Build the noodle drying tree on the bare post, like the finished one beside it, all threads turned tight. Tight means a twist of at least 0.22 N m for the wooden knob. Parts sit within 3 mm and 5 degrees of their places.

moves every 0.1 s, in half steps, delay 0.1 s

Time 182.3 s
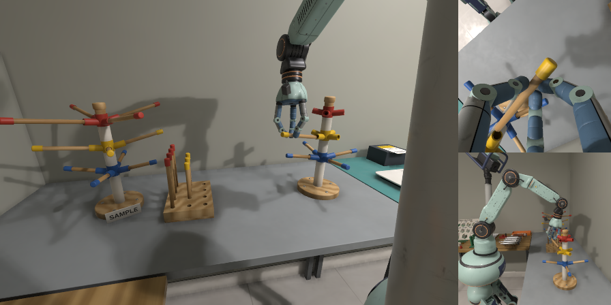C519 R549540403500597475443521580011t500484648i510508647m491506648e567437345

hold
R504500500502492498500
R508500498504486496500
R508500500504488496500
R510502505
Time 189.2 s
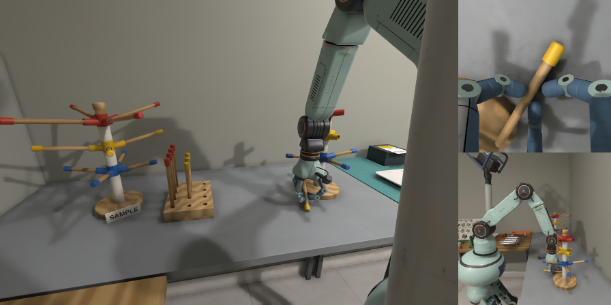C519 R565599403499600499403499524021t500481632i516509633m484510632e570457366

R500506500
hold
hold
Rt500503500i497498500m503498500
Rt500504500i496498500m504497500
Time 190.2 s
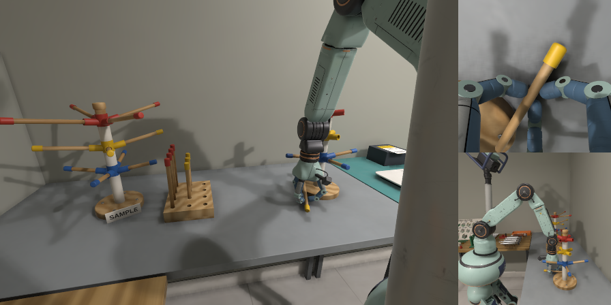C519 R565599403499600498403500524015t500483632i512508632m487508632e570458367

hold
Ri499498499m501498499
Rt500504498
hold
hold
Ri500497500
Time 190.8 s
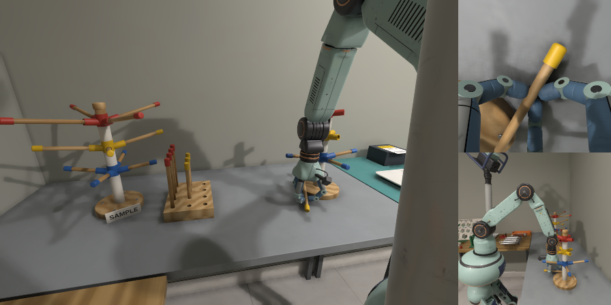C519 R565599403499600498403500524013t500484632i511507631m488508631e570458367

hold
hold
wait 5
R500486500m500497500
R500472500
R500466496500500498500
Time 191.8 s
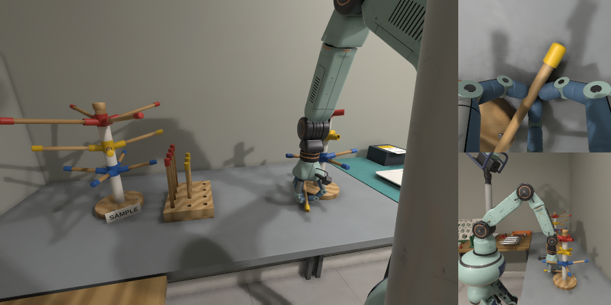C519 R565597404499600498403500525013t500484632i511507632m488507632e570456365

R503466490498498498500
R506472468494494492500
R513478441489488483500
R529480413483482473500
R548478396480478467500
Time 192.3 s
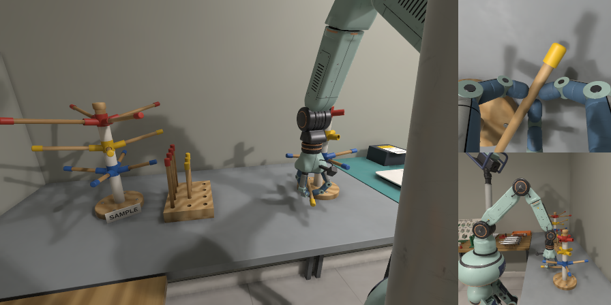C519 R568590394509599492402510518013t500484632i511507632m488507632e568448358

R567470401480476463500
R583464412478476457500
R592456431480478455500
R597446447482478453500
R600436467487476451500
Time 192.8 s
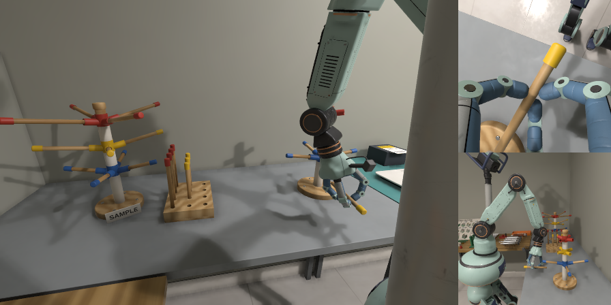C519 R592578369550584481413549490013t500484632i511507632m488507632e567442352

R597426487491470449500
R583416514497464452500
R564408541502458456500
R535406562508454460500
R510408577510454466500
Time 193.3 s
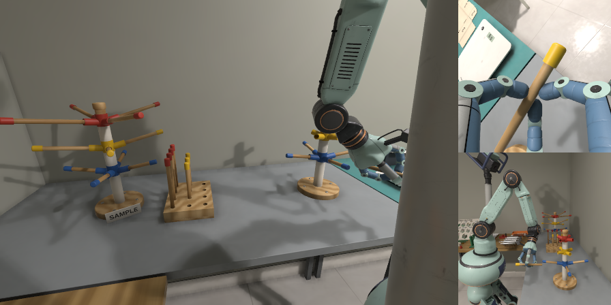C519 R613554376582557505448578465013t500484632i511507632m488507632e568436344

R490428576509462476500
R478452569507472484500
R475480555505484490500
R478504537
R487508521
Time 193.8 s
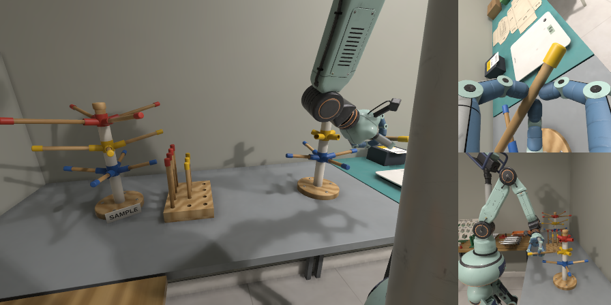C519 R609543391585545525466585460013t500484632i511507632m488507632e566435342

R496504508500498500500
hold
R502500498
hold
R500502506500504498500
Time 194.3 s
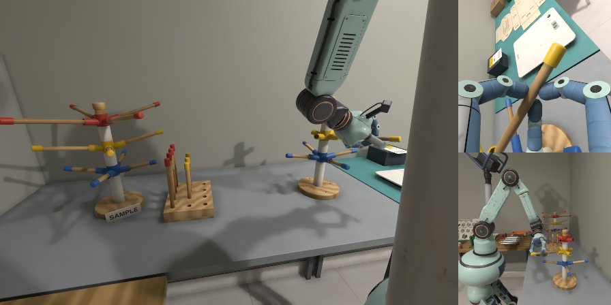C519 R608544393585545526467585460013t500484632i511507632m488507632e565436343

R497504510498508496500
R495504512498506498500
R493502510
R491502512
R491504514
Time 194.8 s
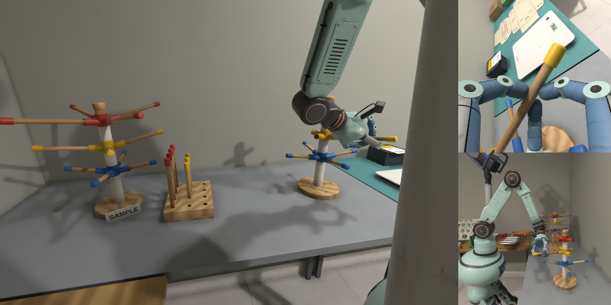C519 R607544396587544522467586460013t500484632i511507632m488507632e564438346

R487504519
R485504523
R485504523
R487504519
R491502512
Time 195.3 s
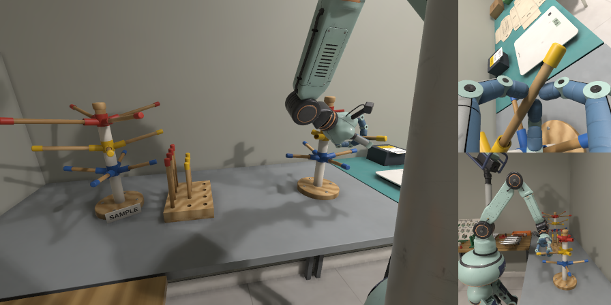C519 R603546402587544522467586460013t500484632i511507632m488507632e562441349

hold
R500500500
hold
Rt500503498i501498500
Rt500501499i500499500m500499500
Rt500499500i501501500m499501500
Rt500497500i503502500m497502500
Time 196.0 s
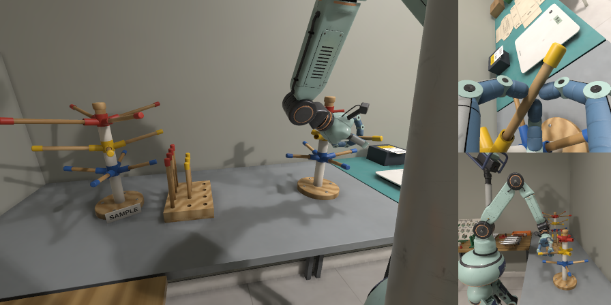C519 R603546402587544522467586460015t500482632i512508632m488508632e562441349

Rt500496500i504502500m496502500
hold
Rt500499500
Ri502501500m498501500
Ri502501500
